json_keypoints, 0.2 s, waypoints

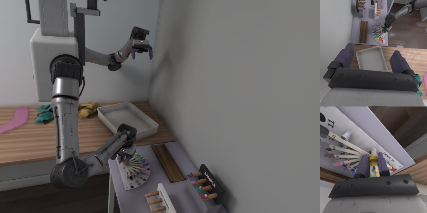R 286 -290 860, -1 1 -100, -79 61 1, 23. L 453 84 1306, -4 -80 -60, -100 8 -4, 94. Base. Camera 49 -1103 1614, 39 81 -45, 92 -36 14
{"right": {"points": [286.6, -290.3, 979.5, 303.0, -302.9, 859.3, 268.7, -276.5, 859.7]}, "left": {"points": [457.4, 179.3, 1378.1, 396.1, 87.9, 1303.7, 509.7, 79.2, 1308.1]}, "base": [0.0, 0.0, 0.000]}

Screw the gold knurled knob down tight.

{"right": {"points": [287.1, -289.2, 979.7, 307.8, -304.4, 859.7, 266.9, -273.5, 859.7]}, "left": {"points": [457.4, 179.2, 1377.8, 396.1, 87.8, 1303.4, 509.7, 79.1, 1307.8]}, "base": [-0.3, 0.0, 0.000]}
